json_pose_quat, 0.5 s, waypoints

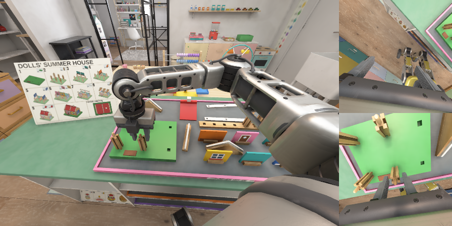R 384 -48 104, 0 0 -100, -48 -88 0, 36. L 243 323 318, 0 0 -100, 0 -100 0, 110. Base. Head -25 42. Camera 116 -35 444, 67 -32 -67, -42 -91 0
{"right": {"position": [0.384, -0.048, 0.104], "rotation": [0.001, 0.969, -0.248, 0.002], "gripper": 0.036}, "left": {"position": [0.243, 0.323, 0.318], "rotation": [0.000, 1.000, 0.000, 0.000], "gripper": 0.110}, "base": [0.000, 0.000, 0.000], "head": [-0.437, 0.732]}

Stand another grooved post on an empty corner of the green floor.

{"right": {"position": [0.370, -0.128, 0.150], "rotation": [0.003, 0.927, -0.374, -0.001]}}
